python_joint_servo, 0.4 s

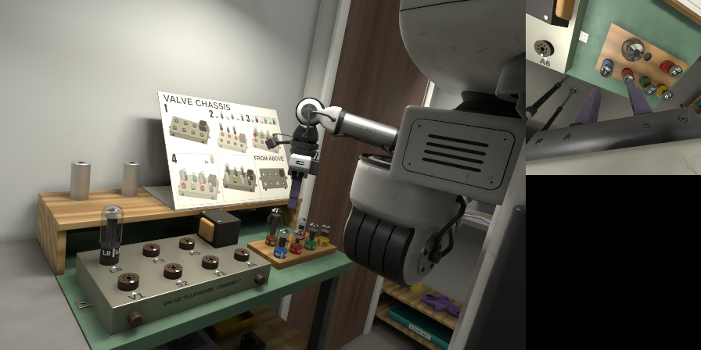R joints 103 103 -72 122 -69 98 -4, 537 -241 164, 0 1 -100, 45 -89 0, 43. Torso joints 615. Base. Camera 142 474 385, 56 -80 -20, -79 -59 16
arm.servo_j([1.794, 1.797, -1.260, 2.126, -1.208, 1.702, -0.075])
arm.gripper.move(0.043)
torso.move(0.615)
base.move(0.000, 0.000, 0.000)

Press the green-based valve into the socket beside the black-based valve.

arm.servo_j([1.899, 1.772, -1.334, 1.981, -1.291, 1.700, -0.277])
torso.move(0.616)
